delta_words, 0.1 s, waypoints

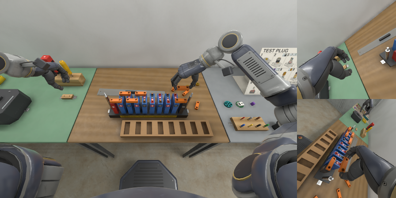R 167 404 362, 1 100 0, -100 1 1, 55, tips 15 10 124, 24 81 125, 7 81 125, -10 42 56, -22 42 51. L -382 365 343, 0 100 0, 0 0 -100, 29, tips 14 -25 124, 24 -69 125, 6 -69 125, -10 -40 66, -21 -39 60. Base. Head 0 54. Camera 627, 0 81 58, 100 0 0

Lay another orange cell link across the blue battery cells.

R left 40 down 20 away 10 tipaway 0 close 15t501514499i500493499m500493498r500500500l501500500 L right 0 cw 1 open 1t500501500i500500500m500500501r500500500l500500500 B500500500 E502500
